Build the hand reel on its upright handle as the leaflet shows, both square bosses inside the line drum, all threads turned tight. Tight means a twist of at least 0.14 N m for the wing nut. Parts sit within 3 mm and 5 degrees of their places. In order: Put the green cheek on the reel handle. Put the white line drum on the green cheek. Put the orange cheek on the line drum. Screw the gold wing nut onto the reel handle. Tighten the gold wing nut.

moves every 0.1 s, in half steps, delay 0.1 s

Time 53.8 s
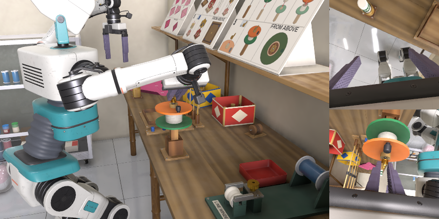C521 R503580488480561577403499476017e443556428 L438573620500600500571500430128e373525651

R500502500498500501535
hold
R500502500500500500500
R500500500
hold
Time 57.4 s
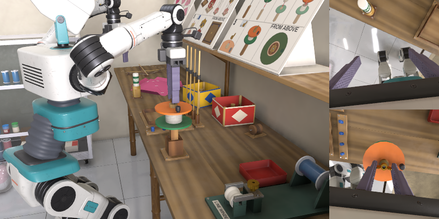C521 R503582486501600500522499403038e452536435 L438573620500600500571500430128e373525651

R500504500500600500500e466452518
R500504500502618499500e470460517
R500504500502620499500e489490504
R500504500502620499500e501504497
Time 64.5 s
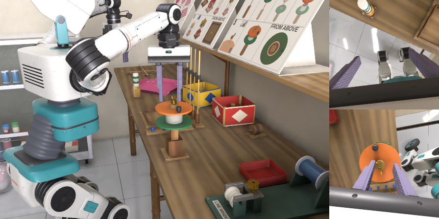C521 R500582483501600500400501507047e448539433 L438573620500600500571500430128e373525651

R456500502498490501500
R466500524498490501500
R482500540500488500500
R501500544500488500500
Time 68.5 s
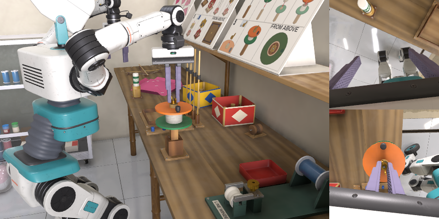C521 R503583486501600500400501497016e449533436 L438573620500600500571500430128e373525651

hold
hold
R500500500500510500500
R500500500500520500500
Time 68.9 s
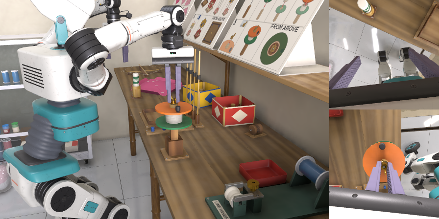C521 R503583486501600499400501500016e449532437 L438573619500600500571500430128e373525651

R500500500502524499500
R500500500502526499500
R500500500500526500500e500498500
R501500502500524500500e509508497
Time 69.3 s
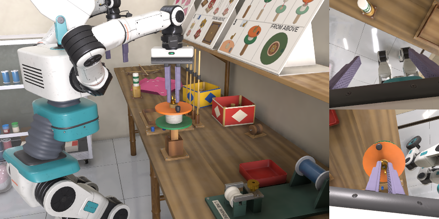C521 R503583486501600500402501517016e447530437 L438573619500600500571500430128e373525651

R501500502500524500500
R500500500500524500500
R500500500500520500500
R500500500500498500500
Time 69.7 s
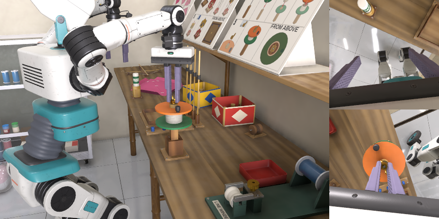C521 R503583486500600500405500531016e448530437 L438573620500600500571500430128e373525651

hold
hold
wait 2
R500500500500502500524
hold
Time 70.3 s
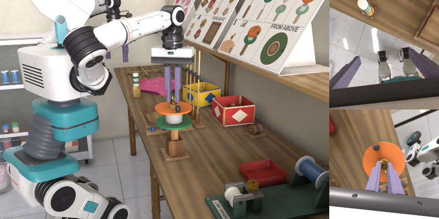C521 R503583486500600500404500528016e448531437 L438573620500600500571500430128e373525651

hold
hold
hold
R500492500
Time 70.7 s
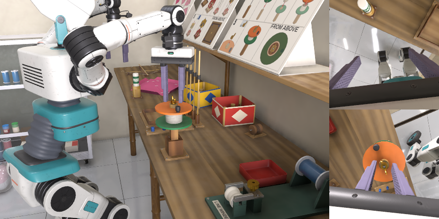C521 R503583486500600500404500529040e448530437 L438573620500600500571500430128e373525651

R500480500
R498462501
R494448500
R480440503
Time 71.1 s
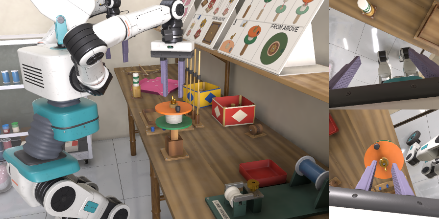C521 R503577486500600500404500529040e448529438 L438573620500600500571500430128e373525651

R465440504
R457446504e487496500
R453454506e492504496
R463468504e491500499
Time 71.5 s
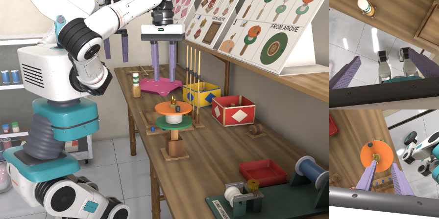C521 R495565487501600500404501529040e445526439 L438573620500600500571500430128e373525651

R478480503
R490490501
hold
hold
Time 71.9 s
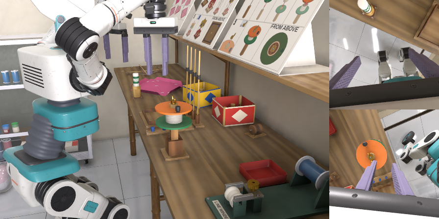C521 R491561488501600500404501529040e443526439 L438573620500600500571500430128e373525651

hold
hold
hold
hold
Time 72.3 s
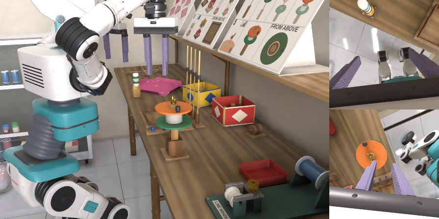C521 R491561488500600500404500529040e443526439 L438573620500600500571500430128e373525651

hold
hold
hold
hold
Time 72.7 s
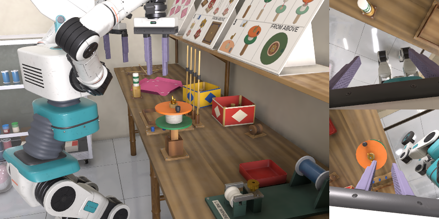C521 R491561488500600500404500529040e443526439 L438573620500600500571500430128e373525651

done
